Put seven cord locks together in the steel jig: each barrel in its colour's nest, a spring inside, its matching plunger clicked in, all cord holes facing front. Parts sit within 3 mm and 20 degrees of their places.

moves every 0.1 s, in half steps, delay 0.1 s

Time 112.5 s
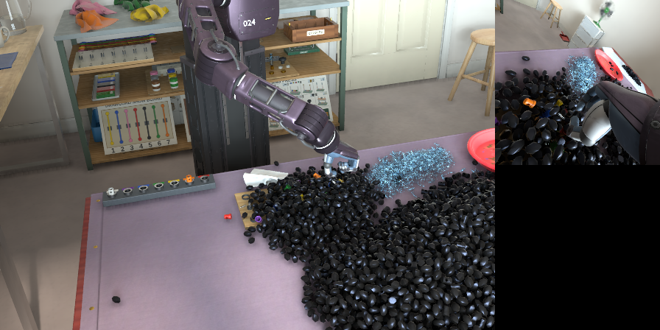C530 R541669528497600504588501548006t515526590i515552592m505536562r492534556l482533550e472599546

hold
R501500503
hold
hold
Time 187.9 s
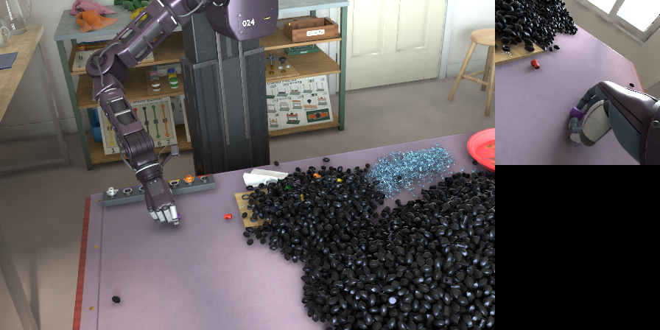C530 R441685514521597507530500405010t514524590i514555592m505537560r492534553l482534547e396612585

R501498503504504486500
R499498502507508473500l500499501
R496498500510510467500m500500501r500500501l500499502
R494498498508510466500m500500502r500500502
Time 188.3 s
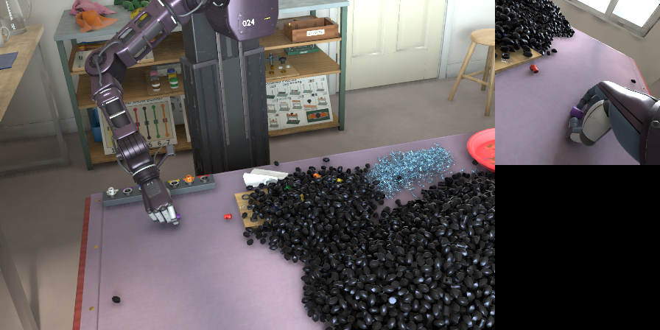C530 R441685514536593510526500404010t514524590i514555592m505537560r492534553l482533548e396611585

R496500498509508465500
R499502502508508466500l501500501
R502500501505504478500m500500501
hold
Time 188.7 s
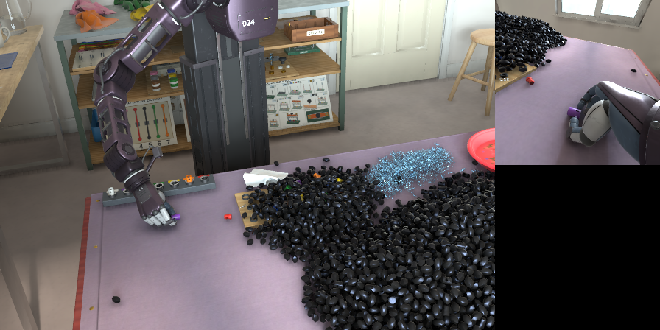C530 R441685514555583512522500402010t514524590i514555592m505537562r492534555l482533550e400619589

Rr500499501
hold
hold
hold
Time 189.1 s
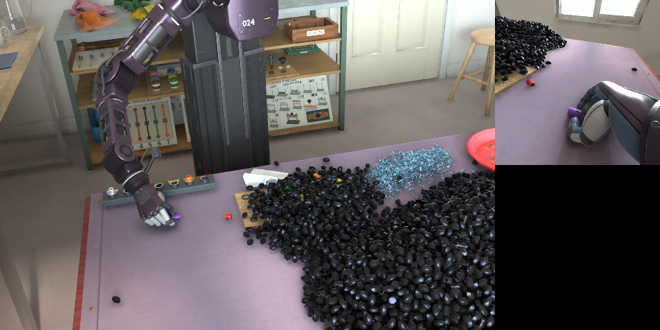C530 R441685514556582512522500402010t514524590i514555592m505537562r492533556l483533550e400619589

hold
hold
hold
hold
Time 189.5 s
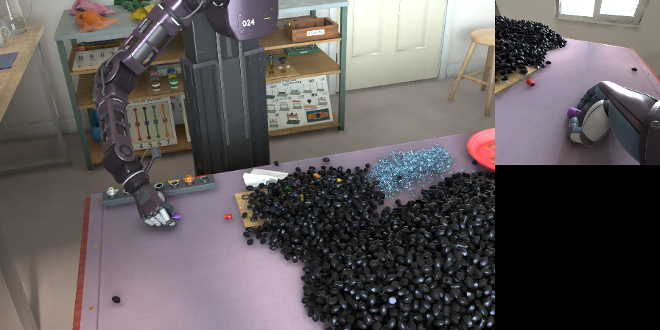C530 R441685514556582512522500402010t514524590i514555592m505537562r492533556l483533550e400619589

hold
hold
hold
hold
